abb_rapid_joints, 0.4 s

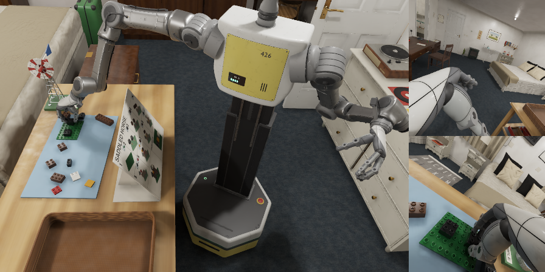R joints -16 88 -48 86 11 -29 131, 308 -796 49, 1 0 -100, 41 -91 1, 25, tips 15 28 134, 25 70 135, 7 70 135, -12 47 60. L joints -37 13 65 137 -87 76 -157, 248 405 359, 50 -63 -59, -81 -59 -6, 104, tips 9 10 133, 25 -112 135, 6 -113 135, -11 -113 131. Torso joints 862. Camera 1012 177 1066, -65 -24 -72, -41 91 7
T_ROB_R: MoveAbsJ [-15.6,88.0,-47.6,85.6,10.8,-29.1,131.2], vmax, fine, tool0;
T_ROB_R: g_MoveTo 25.4;
T_ROB_R: Set_thumb [14.9,28.3,133.7];
T_ROB_R: Set_index [25.0,70.0,135.3];
T_ROB_R: Set_middle [6.7,69.9,135.0];
T_ROB_R: Set_ring [-11.5,46.8,60.2];
T_ROB_L: MoveAbsJ [-37.0,13.2,65.3,137.2,-86.9,75.6,-156.8], vmax, fine, tool0;
T_ROB_L: g_MoveTo 103.7;
T_ROB_L: Set_thumb [8.8,9.9,133.1];
T_ROB_L: Set_index [24.9,-112.4,134.9];
T_ROB_L: Set_middle [6.5,-112.6,135.3];
T_ROB_L: Set_ring [-11.4,-113.2,131.3];
Set_torso [861.9];

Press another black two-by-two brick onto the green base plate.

T_ROB_R: MoveAbsJ [-16.2,86.5,-46.7,83.6,7.9,-27.2,131.1], vmax, fine, tool0;
T_ROB_R: g_MoveTo 10.9;
T_ROB_R: Set_thumb [15.9,61.3,121.7];
T_ROB_R: Set_index [23.5,52.9,129.7];
T_ROB_R: Set_middle [5.6,53.0,127.8];
T_ROB_R: Set_ring [-11.6,46.8,60.2];
